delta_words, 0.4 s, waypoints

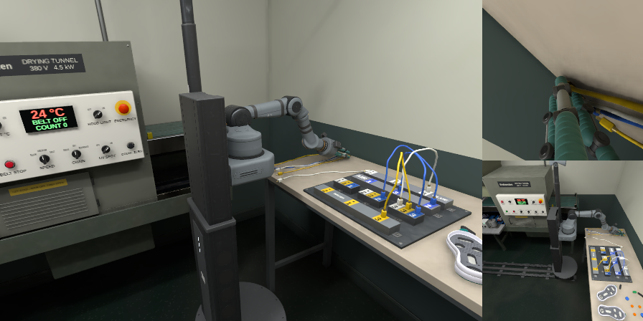R 579 514 1442, 81 42 41, -38 91 -19, 18. Base. Camera 1385, -2 34 94, 100 5 0

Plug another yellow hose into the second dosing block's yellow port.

R left 1 up 30 near 3 tipaway 0 close 18 B499500500
